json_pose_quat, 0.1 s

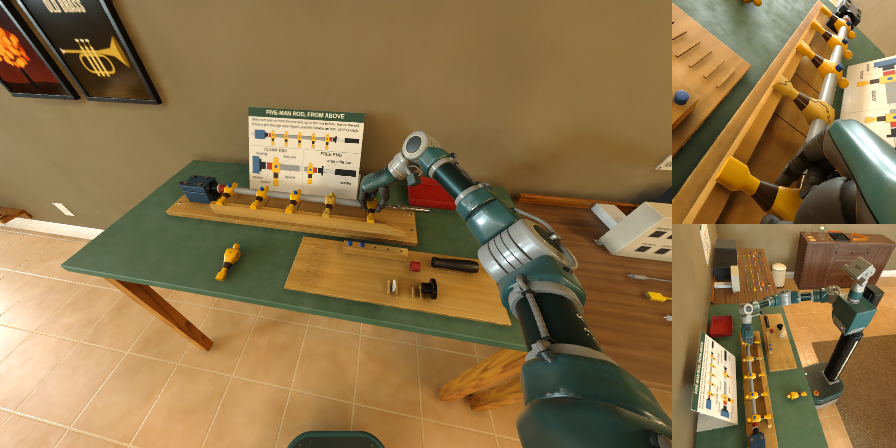R 679 -118 72, 0 0 -100, 18 98 0, 13, tips 15 26 124, 16 63 125, 7 44 73, -10 40 65, -21 39 58. Base. Head 0 44. Camera 145 -10 529, 71 0 -70, 0 -100 -1
{"arm": {"position": [0.679, -0.118, 0.072], "rotation": [0.000, 0.089, 0.996, -0.001], "gripper": 0.013, "thumb": [0.015, 0.026, 0.124], "index": [0.016, 0.063, 0.125], "middle": [0.007, 0.044, 0.073], "ring": [-0.010, 0.040, 0.065], "little": [-0.021, 0.039, 0.058]}, "base": [0.000, 0.000, 0.000], "head": [-0.001, 0.768]}

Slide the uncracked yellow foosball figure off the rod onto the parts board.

{"arm": {"position": [0.672, -0.157, 0.073], "rotation": [-0.001, 0.093, 0.996, -0.001], "gripper": 0.000, "thumb": [0.017, 0.044, 0.119], "index": [0.018, 0.047, 0.119], "middle": [0.007, 0.044, 0.070], "ring": [-0.010, 0.040, 0.062], "little": [-0.021, 0.039, 0.056]}}
